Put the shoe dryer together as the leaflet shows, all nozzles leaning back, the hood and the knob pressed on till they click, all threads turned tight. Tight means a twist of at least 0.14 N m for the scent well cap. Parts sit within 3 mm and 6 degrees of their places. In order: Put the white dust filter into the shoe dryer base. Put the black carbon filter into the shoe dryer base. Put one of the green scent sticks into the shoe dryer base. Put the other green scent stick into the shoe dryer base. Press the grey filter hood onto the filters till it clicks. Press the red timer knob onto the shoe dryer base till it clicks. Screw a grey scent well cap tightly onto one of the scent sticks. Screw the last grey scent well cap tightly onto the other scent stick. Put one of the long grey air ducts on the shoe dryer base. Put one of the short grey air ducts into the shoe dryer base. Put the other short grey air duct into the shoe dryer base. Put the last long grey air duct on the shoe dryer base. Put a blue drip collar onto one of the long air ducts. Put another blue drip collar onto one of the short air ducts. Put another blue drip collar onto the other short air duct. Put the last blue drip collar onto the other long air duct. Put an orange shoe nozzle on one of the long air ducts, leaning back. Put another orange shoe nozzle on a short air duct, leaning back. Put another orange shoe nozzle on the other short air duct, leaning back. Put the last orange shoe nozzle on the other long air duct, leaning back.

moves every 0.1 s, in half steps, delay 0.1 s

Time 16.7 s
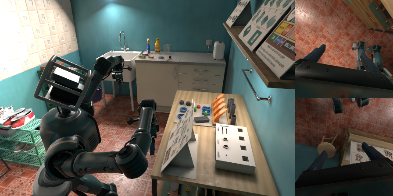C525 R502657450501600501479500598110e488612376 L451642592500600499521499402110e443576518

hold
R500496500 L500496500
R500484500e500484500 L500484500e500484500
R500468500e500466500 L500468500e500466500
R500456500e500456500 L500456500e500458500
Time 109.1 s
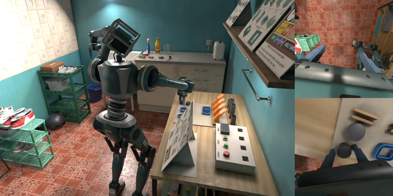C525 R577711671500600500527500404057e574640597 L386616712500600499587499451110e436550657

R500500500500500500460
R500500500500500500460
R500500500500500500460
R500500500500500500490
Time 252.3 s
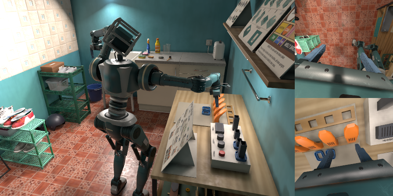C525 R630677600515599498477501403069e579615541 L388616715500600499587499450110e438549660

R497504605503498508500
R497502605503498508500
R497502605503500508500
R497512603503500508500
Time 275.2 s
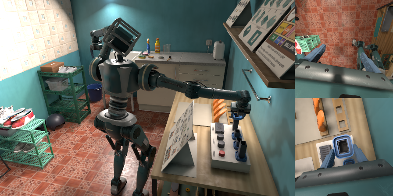C525 R647675542513589543597499474056e566615519 L388616715500600499587499450110e438549660

R500508500
hold
hold
hold
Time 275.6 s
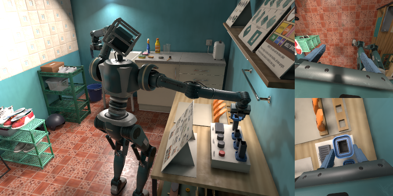C525 R647677542513589543597499474056e566615520 L388616715500600499587499450110e438549660

R500514500
R500530500
R500542500
R500552500
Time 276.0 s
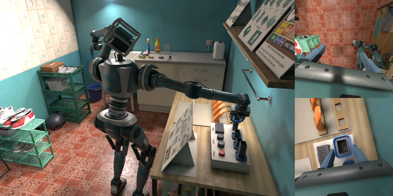C525 R647682542513589544597499474056e567616521 L388616715500600499587499450110e438549660

R500556500
R500554500
R500546500500500502500
R500536498
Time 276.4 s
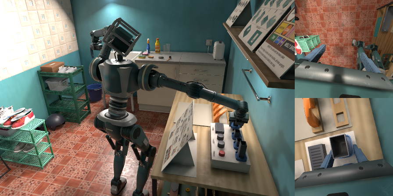C525 R647693542512589544597499474056e570617524 L388616715500600499587499450110e438549660

R500526498
R500516498
R502508498
R500504498
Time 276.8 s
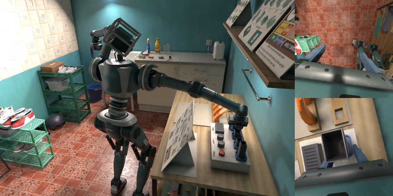C525 R648697542512589544597499474056e573618529 L388616715500600499587499450110e438549660

R500504498498500500500
hold
hold
R500500500500500500500
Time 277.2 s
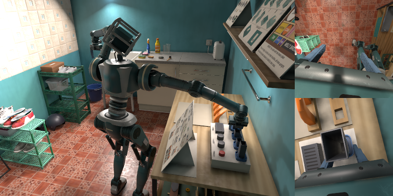C525 R648698542512589544597499474056e573617530 L388616715500600499587499450110e438549660

hold
hold
hold
R500500500500500500510
R500500500500500500509
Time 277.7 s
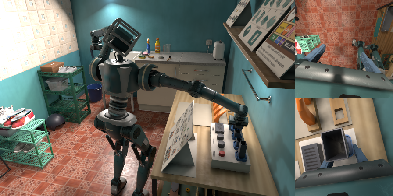C525 R648698542512589544597499474058e573617529 L388616715500600499587499450110e438549660

hold
hold
hold
R500490500
R498474500
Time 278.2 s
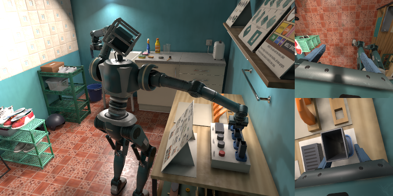C525 R648698542512589544597499474065e573617529 L388616715500600499587499450110e438549660

R498452500
R500430500
R500412502498502500500
R501398506498504500500
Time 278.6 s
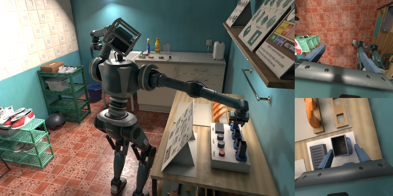C525 R647685542513589544596499473065e567614521 L388616715500600499587499450110e438549660

R498406522500522502500
R494428547498550504503
R492458565498566502500e465468467
R490490569498570502500e476470482
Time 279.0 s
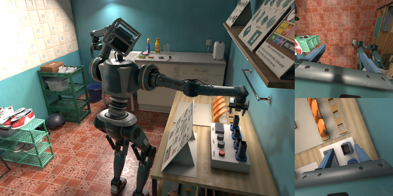C525 R647668547520590539589500455066e562609515 L388616715500600499587499450110e438549660

R490506567498572504500e496458502
R488512565498572504500e510452517
R485514561500568504500
R485514561500568504500
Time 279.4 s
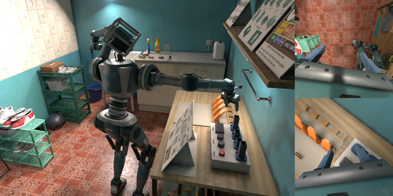C525 R644668563536591520549500413068e561599516 L388616715500600499587499450110e438549660

R487514561500570504500
R485514561500570504500
R483514564500572504500
R488524549500556504500
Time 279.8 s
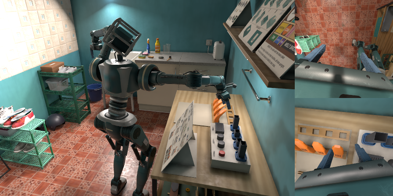C525 R641671576539592503505501400068e567601523 L388616715500600499587499450110e438549660

R492540529500532502500
R497538508500514500500
R498528502
R500514500
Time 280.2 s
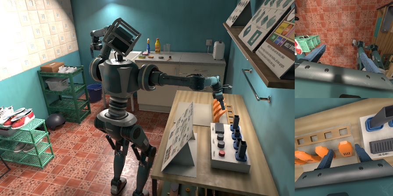C525 R639678583537592492476501403068e574608530 L388616715500600499587499450110e438549660

hold
R500502500
hold
hold
R500508500
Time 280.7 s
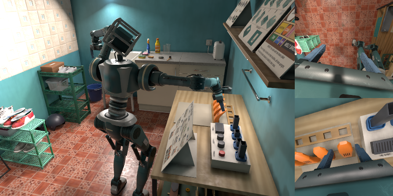C525 R639680583537593492476501403068e574608530 L388616715500600499587499450110e438549660

R500518498498500502500
R502530496
R502540498
R502542500
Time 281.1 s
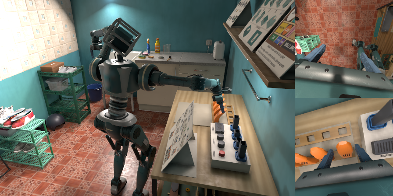C525 R639685583536593491476500403068e575610532 L388616715500600499587499450110e438549660

R500540500
R500530500
R500520500
R500510500
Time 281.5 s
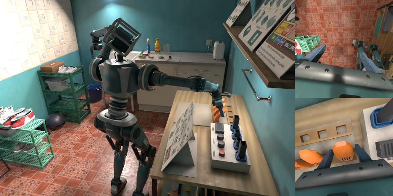C525 R639693583536593491476500403068e576612534 L388616715500600499587499450110e438549660

R500504500
hold
R500500500500500500460
R500500500500500500460
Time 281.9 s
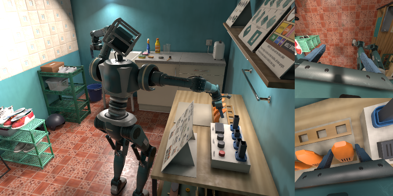C525 R639694583536593491476500403068e576612534 L388616715500600499587499450110e438549660

R500500500500500500460
R500500500500500500460
R500500500500500500490
R500500500500500500490
R500500500500500500490
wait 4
R500482500
